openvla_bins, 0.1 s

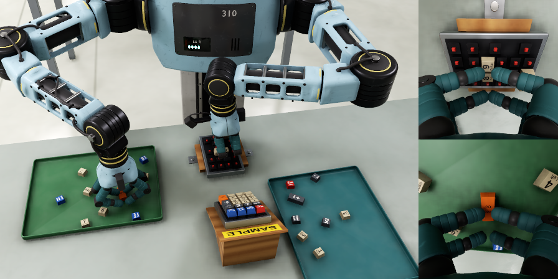R -195 142 966, 2 76 65, 94 -24 25, 6, tips 19 -11 108, 19 11 108, -19 9 107, -19 -10 107. L 43 25 1050, 8 70 71, -17 -69 71, 6, tips 19 11 109, 19 -11 109, -19 -7 110, -19 7 109. Base. Camera 781, 0 -72 -70

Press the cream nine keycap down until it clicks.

128 128 128 128 128 128 0 128 128 129 128 129 129 128 128 128 128 128 128 129 128 129 128 128 128 0 128 125 125 128 134 124 128 133 124 128 122 124 128 128 128
